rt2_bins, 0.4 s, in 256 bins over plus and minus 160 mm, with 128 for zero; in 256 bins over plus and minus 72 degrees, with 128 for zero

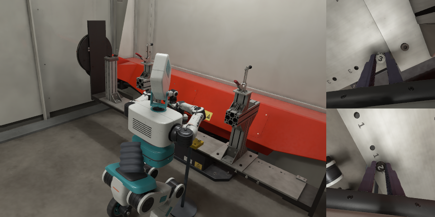R 472 134 36, 0 0 -100, 85 -52 0, 24. L 632 347 36, 0 0 -100, 32 95 0, 24. Base. Camera -952 -945 1043, 68 61 -41, 69 -72 7

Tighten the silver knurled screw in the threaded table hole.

0 129 128 128 128 128 37 227 128 128 128 129 127 37 227 128 128 128
